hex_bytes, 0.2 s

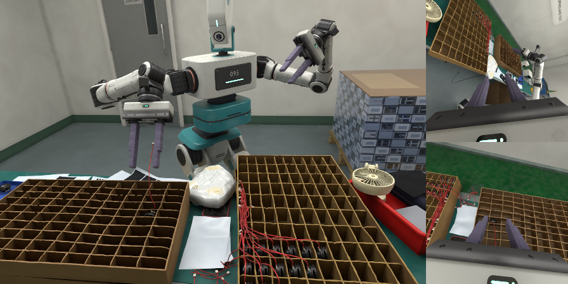R -201 338 643, -7 78 -63, -99 0 11, 52. L 257 202 1008, -66 54 -53, -58 -81 -11, 46. Camera 554, -2 41 91, 100 6 0

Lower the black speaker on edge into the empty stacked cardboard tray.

86980565A800800800981800800800800800800A37
